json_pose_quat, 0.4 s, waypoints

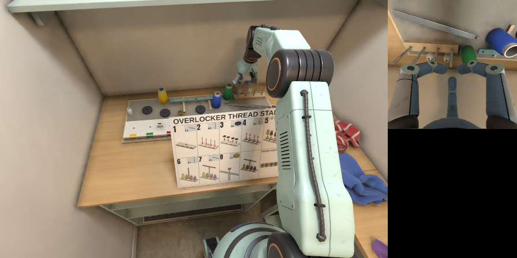R 706 -123 138, 19 -3 -98, 48 88 7, 22, tips 0 -19 133, 16 9 132, -16 9 132. Base. Camera 42 201 707, 58 -7 -81, -12 -99 0
{"arm": {"position": [0.706, -0.123, 0.138], "rotation": [0.095, 0.249, 0.964, 0.011], "gripper": 0.022, "thumb": [0.000, -0.019, 0.133], "index": [0.016, 0.009, 0.132], "middle": [-0.016, 0.009, 0.132]}, "base": [0.000, 0.000, 0.000]}

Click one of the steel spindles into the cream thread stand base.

{"arm": {"position": [0.722, -0.124, 0.124], "rotation": [0.101, 0.254, 0.962, 0.013], "index": [0.017, 0.010, 0.133], "middle": [-0.017, 0.010, 0.133]}}
